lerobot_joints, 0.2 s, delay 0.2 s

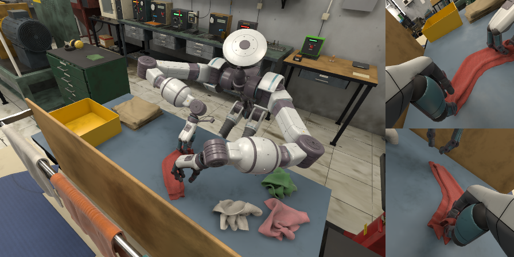R joints 140 39 -108 132 51 -80 100, 638 -37 21, 3 1 -100, 100 -1 3, 0, tips 23 50 151, 30 69 153, 6 70 152. L joints 121 41 -73 83 104 -71 -35, 843 122 101, -1 0 -100, -26 97 0, 20, tips 21 -38 153, 30 -78 154, 6 -79 154. Torso joints 259. Base. Camera 1312 462 825, -65 -45 -61, -60 80 5
{"right_j1.pos": 140.2, "right_j2.pos": 39.4, "right_j3.pos": -107.9, "right_j4.pos": 132.2, "right_j5.pos": 51.4, "right_j6.pos": -79.9, "right_j7.pos": 100.1, "right_grip.pos": 0, "right_thumb_x.pos": 22.7, "right_thumb_y.pos": 50.3, "right_thumb_z.pos": 150.6, "right_index_x.pos": 30.2, "right_index_y.pos": 69.0, "right_index_z.pos": 153.4, "right_middle_x.pos": 5.9, "right_middle_y.pos": 69.6, "right_middle_z.pos": 152.1, "left_j1.pos": 120.8, "left_j2.pos": 40.8, "left_j3.pos": -73.1, "left_j4.pos": 83.5, "left_j5.pos": 104.4, "left_j6.pos": -71.5, "left_j7.pos": -34.9, "left_grip.pos": 17, "left_thumb_x.pos": 21.4, "left_thumb_y.pos": -38.0, "left_thumb_z.pos": 152.6, "left_index_x.pos": 29.6, "left_index_y.pos": -78.2, "left_index_z.pos": 154.4, "left_middle_x.pos": 5.7, "left_middle_y.pos": -78.8, "left_middle_z.pos": 154.2, "t1.pos": 259.0, "forward.pos": 0.0, "left.pos": 0.0, "turn_left.pos": 0.0}

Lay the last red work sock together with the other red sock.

{"right_j1.pos": 140.0, "right_j2.pos": 39.3, "right_j3.pos": -108.0, "right_j4.pos": 131.8, "right_j5.pos": 51.3, "right_j6.pos": -79.7, "right_j7.pos": 99.9, "right_grip.pos": 0, "right_thumb_x.pos": 24.2, "right_thumb_y.pos": 71.9, "right_thumb_z.pos": 141.7, "right_index_x.pos": 29.0, "right_index_y.pos": 51.8, "right_index_z.pos": 146.6, "right_middle_x.pos": 6.3, "right_middle_y.pos": 62.9, "right_middle_z.pos": 150.1, "left_j1.pos": 120.8, "left_j2.pos": 40.7, "left_j3.pos": -73.1, "left_j4.pos": 83.4, "left_j5.pos": 104.4, "left_j6.pos": -71.5, "left_j7.pos": -34.9, "left_grip.pos": 17, "left_thumb_x.pos": 21.5, "left_thumb_y.pos": -37.6, "left_thumb_z.pos": 152.6, "left_index_x.pos": 29.7, "left_index_y.pos": -78.2, "left_index_z.pos": 154.3, "left_middle_x.pos": 5.7, "left_middle_y.pos": -78.2, "left_middle_z.pos": 154.2, "t1.pos": 258.9, "forward.pos": 0.0, "left.pos": -0.1, "turn_left.pos": 0.0}
